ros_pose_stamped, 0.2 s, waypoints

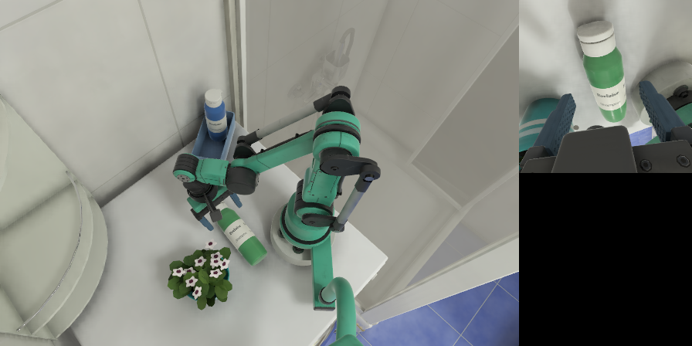R 178 -15 84, -30 9 -95, -76 -63 18, 67. Camera 108 277 819, -1 -47 -88, -100 -2 2
pose: {position: {x: 0.1782, y: -0.0150, z: 0.0844}, orientation: {x: 0.890, y: -0.429, z: -0.156, w: 0.023}}
gripper: {position: 0.0674}

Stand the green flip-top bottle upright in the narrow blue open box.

pose: {position: {x: 0.1717, y: -0.0188, z: 0.0438}, orientation: {x: 0.890, y: -0.428, z: -0.156, w: 0.023}}
